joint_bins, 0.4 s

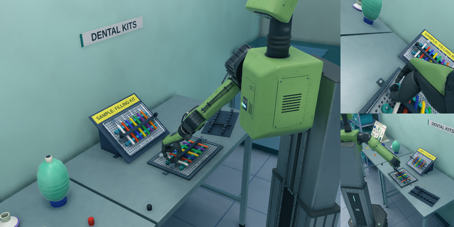R joints -43 53 124 -59 80, 286 -382 63, 0 1 -100, 82 -57 -1, 16, tips 15 25 124, 15 68 126, 6 43 73, -10 40 66. Torso joints 847. Base. Camera 547 847 917, -19 -87 -45, -97 23 -4

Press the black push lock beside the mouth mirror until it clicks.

121 142 135 125 143 44 128 128 128 128 128 128 128 128 128 128 128 128 128 128 128 128
